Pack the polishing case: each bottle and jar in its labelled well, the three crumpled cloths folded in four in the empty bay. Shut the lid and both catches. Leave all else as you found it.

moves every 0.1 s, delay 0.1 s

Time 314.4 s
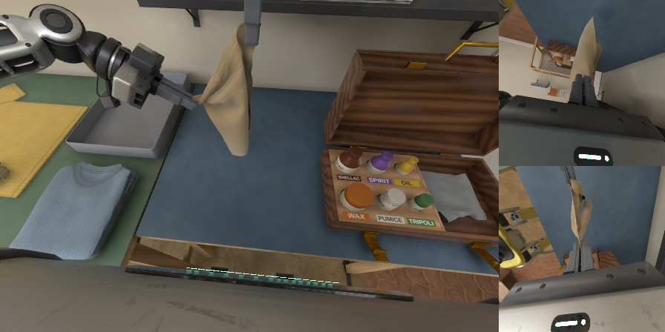C558 R497536329497600500510500600002e563501301 L468567332582557495506500600002e378529279 E505558

hold
hold
hold
hold
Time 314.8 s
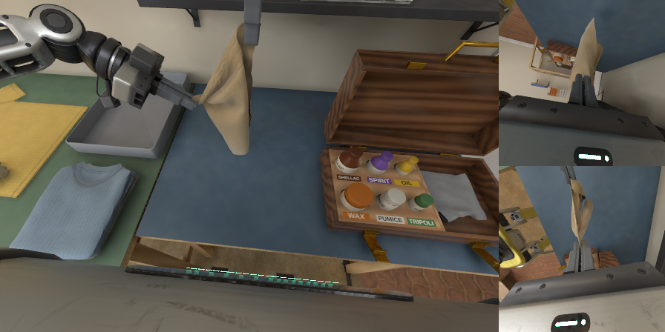C558 R497536329497600500510500600002e563501301 L468567332582557495506500600002e378529279 E505558

hold
hold
hold
hold
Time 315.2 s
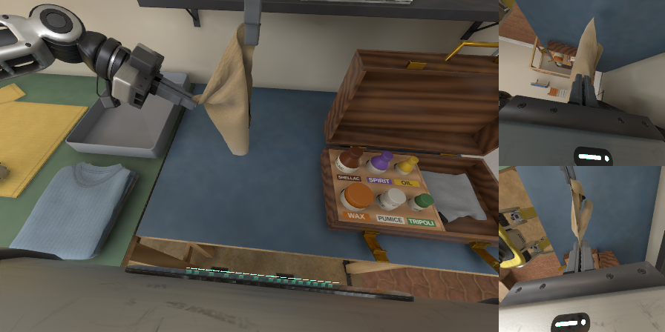C558 R497536329497600500510500600002e563501301 L468567332582557495506500600002e378529279 E505558

hold
hold
L500503500
L503504499499500500500
L506506499499501499500
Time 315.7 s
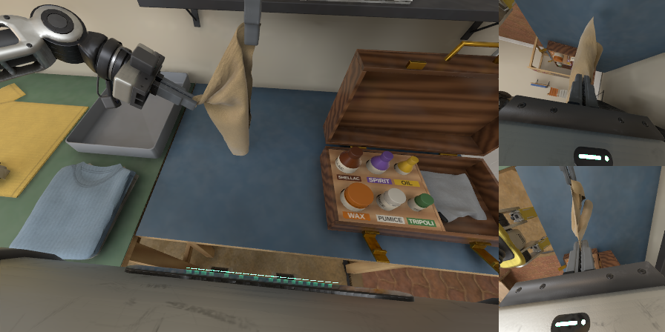C558 R497536329497600500510500600002e563501301 L469568332582557495506500600002e378529279 E505558

L509508499500501499500
L512509499500500499500
L514510499500500499505
R500498500 L514511499499500498500
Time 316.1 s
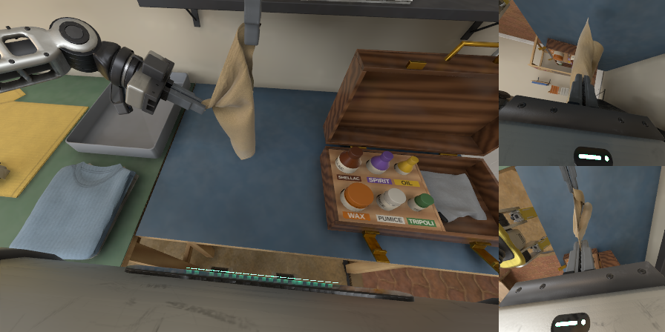C558 R497536329497600500510500600002e563501301 L474570331584554494507500600002e379531281 E505558

L514510499499500498514
L510508499500500498500
L505508500500500497514
L498509500500500497500
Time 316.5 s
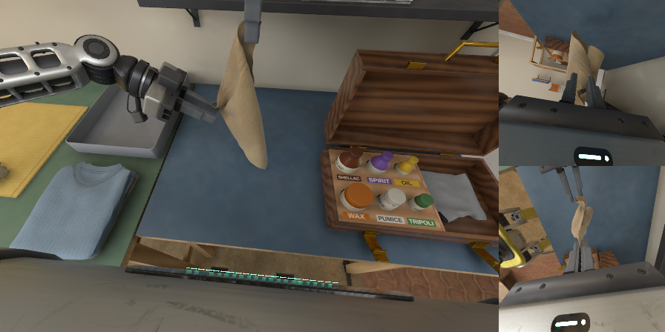C558 R497535329496600500510500600002e563501301 L479575331586551494507501600032e382534284 E505558

L493509500500500497500
L489508500500500496500
L487509499500500495505e496503493
L486509499500500495500
